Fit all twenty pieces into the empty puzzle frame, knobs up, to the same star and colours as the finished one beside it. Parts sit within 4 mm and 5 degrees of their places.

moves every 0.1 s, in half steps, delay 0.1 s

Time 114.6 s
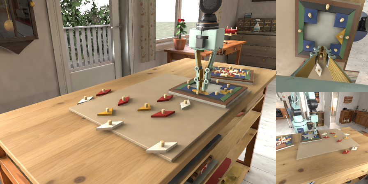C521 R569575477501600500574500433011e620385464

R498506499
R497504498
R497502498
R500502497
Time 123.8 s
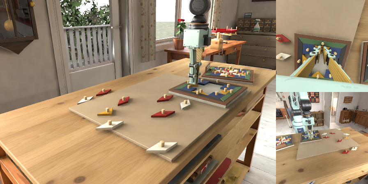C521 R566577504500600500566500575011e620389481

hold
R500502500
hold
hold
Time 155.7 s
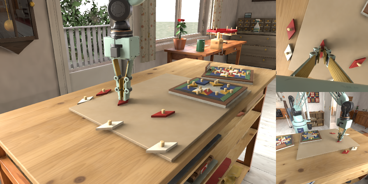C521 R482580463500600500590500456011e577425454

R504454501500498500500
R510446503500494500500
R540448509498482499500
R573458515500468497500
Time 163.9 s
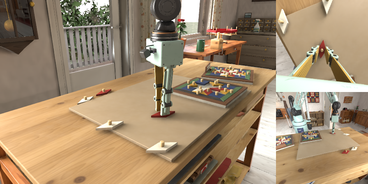C521 R520580429500600500463500593028e595404434

hold
R500500500500500500472
hold
hold
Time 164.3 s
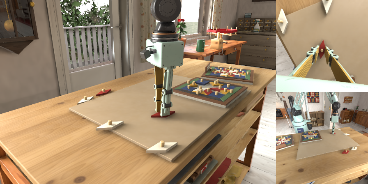C521 R520580429500600500463500593020e595404434

hold
hold
hold
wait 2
R500488500
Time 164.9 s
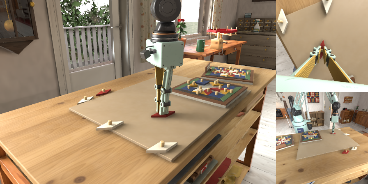C521 R520580429500600500463500593011e595404434

R500474500
R503454502
R506446509500498500500
R525446530500490500500
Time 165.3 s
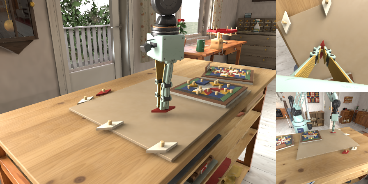C521 R521571430500600500463500593011e600399435

R548460554500482500500
R569476576498474499500
R580490591500470497500
R585500598502468497500
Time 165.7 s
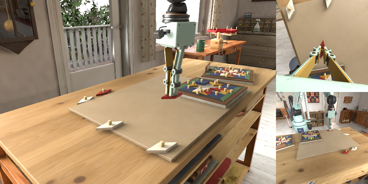C521 R534566445498600499447500585011e610390444

R588502600502468497500
R587500599502468497500
R587500599503466495500
R588500597505466496500
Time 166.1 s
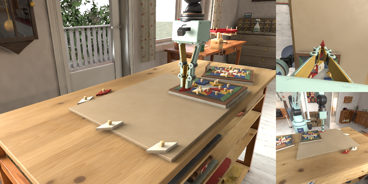C521 R552566465498600498428500569011e620384456

R590502598505468496500
R587500599505468496500
R585500598503468495500
R579502589503470495500
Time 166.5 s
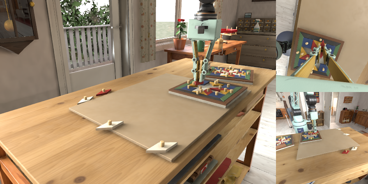C521 R571566486498600498413499550011e630380468

R571504580505472496500
R558508563505478496500
R544514549505484496500
R525518527503490495500
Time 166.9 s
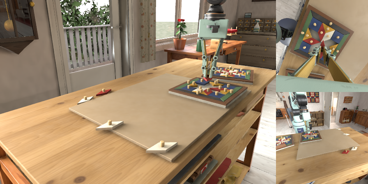C521 R583567500499600499406499535011e635379477

R511518513502496497500
hold
R499504502
hold
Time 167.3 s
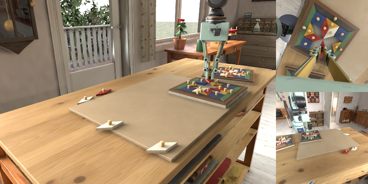C521 R585569502500600500406500533011e634380478

hold
hold
R498510499
R500518497
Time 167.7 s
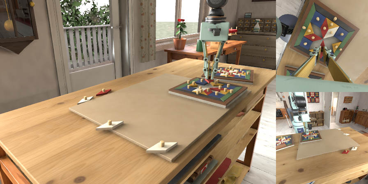C521 R585570502500600500406500533011e633381478

R500522497
R501518498
R500518500
R500514500
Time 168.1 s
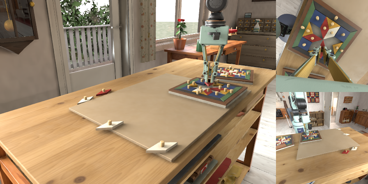C521 R584574501500600500406500533011e629383480

R500512500
R500510500
R500508503
hold
